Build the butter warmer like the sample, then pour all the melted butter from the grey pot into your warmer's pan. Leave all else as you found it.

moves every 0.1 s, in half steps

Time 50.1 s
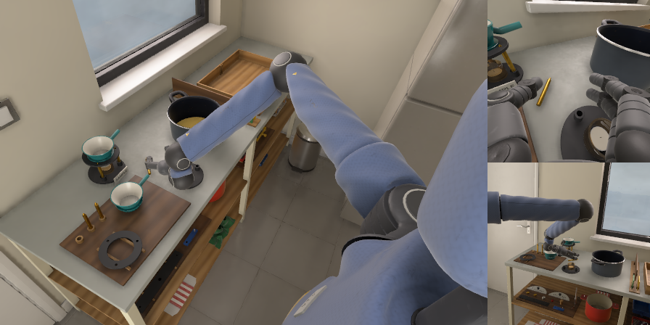C546 R436721462458544579588498548078t500442677i515544674m485542672e544611450

R478500506473494487500t500510500i500487484m500488486e526460504
R480500507471494486500t500510498i500489488m500489490e536482508
R478498506472494489500t500512491i500490494m500490496e523480507
R478498506472496489500t500512485i500491498m500491498
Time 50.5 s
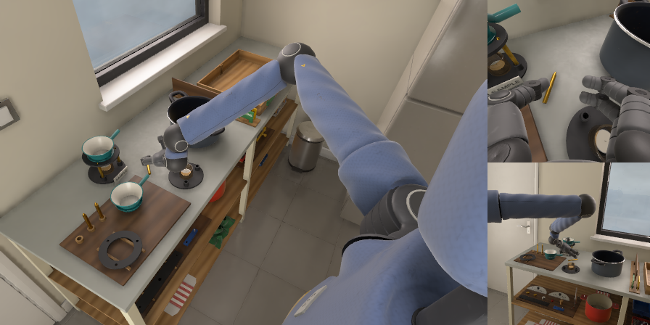C546 R431722464460563567586500551049t500457671i515529660m485528660e548604451

R481500505473498487500t500511485i500494500m500494500
R482500508473500487500t500510491i500495500m500495500
R482502508473502487500t500508496i500496500
R483502506473504487500t500507499
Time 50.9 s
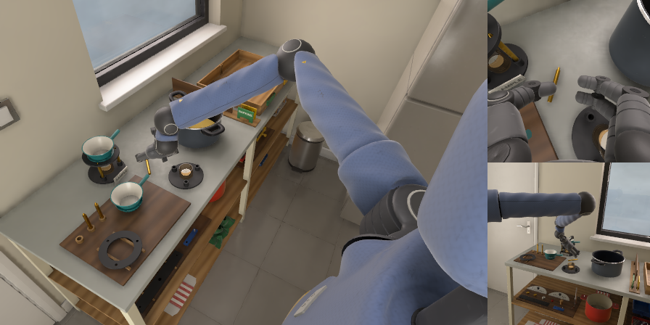C546 R427724465468579553586501550031t500469659i515523660m485522660e547601450

R483502506475504488500t500505500
R483500506475506488500t500506500
R483502506475506488500t500504499i500499499m500499499
R483502506475506488500t500502500i500501500m500501500
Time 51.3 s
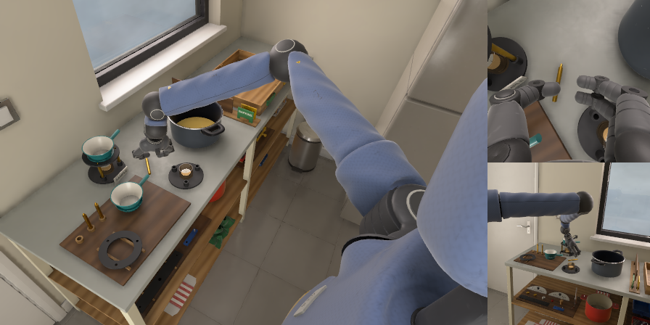C546 R424726467478590538589502546024t500475658i515522660m485522660e541601449

R483502506475506486500t500502500i500501500m500501500
R483502506473506487500
R483504506473506487500t500501500
R484504507475506486500
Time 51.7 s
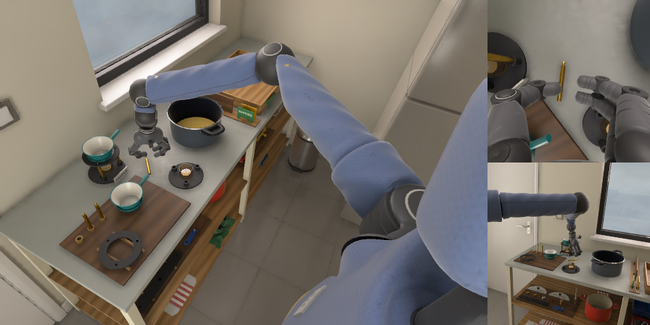C546 R420727468489598519591502542023t500477659i515522660m485522660e532603446

R483502506477506487500e431508473
R484502509477506489500e428508470
R486500507480504490500e433512469
R490500503484504492500e443520475
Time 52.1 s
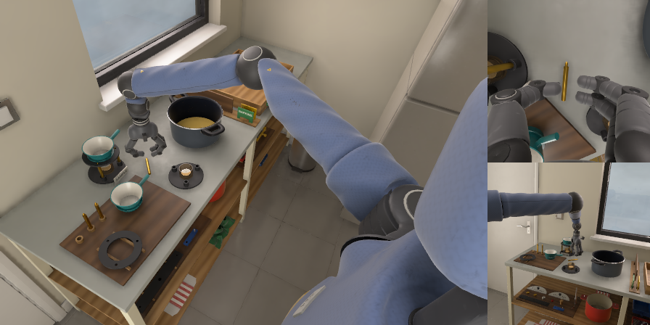C546 R417729470499600503593500538023t500477659i515523660m485522660e519604440

hold
R499496497498500499500
hold
hold
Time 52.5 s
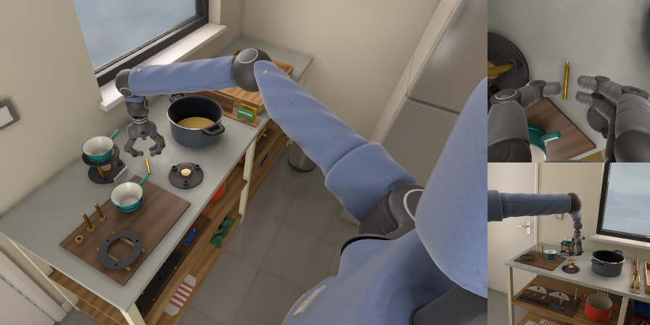C546 R416728470500600501593500537023t500477659i515523660m485522660e516605438

R497520497501502498500
R494542498
R494546498500502500500
R496534499
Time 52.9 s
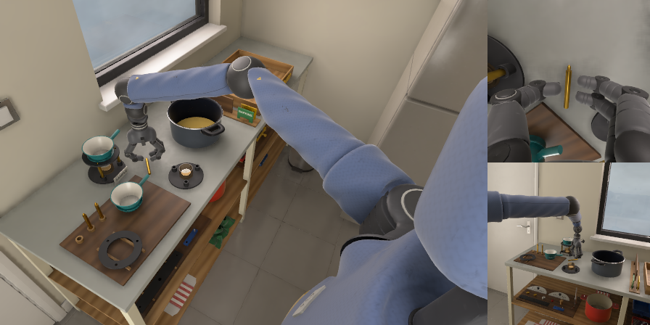C546 R415737470500600500593500536023t500477659i515523660m485522660e513610437

R500526496
R501520496
R501518496
R501518496
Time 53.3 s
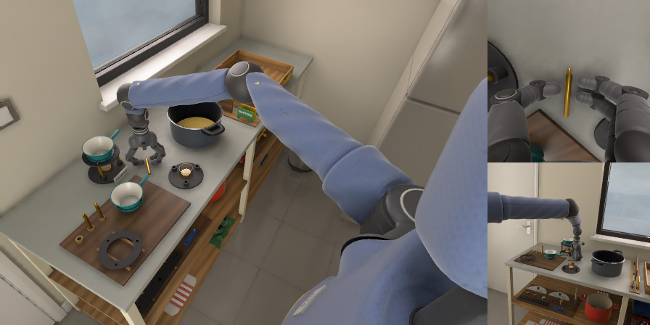C546 R415742470500600500593500536023t500477659i515523660m485522660e512614436

R501510498
hold
Ri500499500
R501498496
Rm500500501
hold
Rt500505500i500495500m500495500
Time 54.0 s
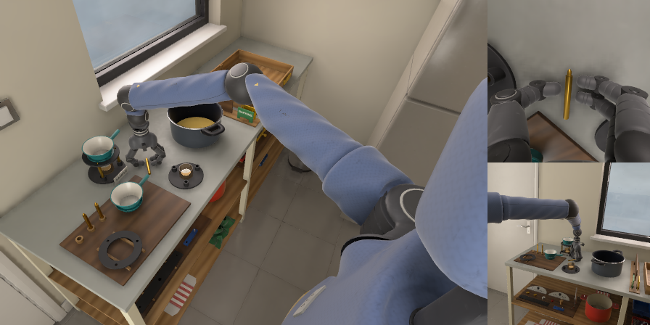C546 R415743470500600500593500536022t500477658i515521660m485522660e511615436

R501500498
R499502497i500495500m500495500
Rt500503500i500496500m500496500
R501500498i500496501m500496501
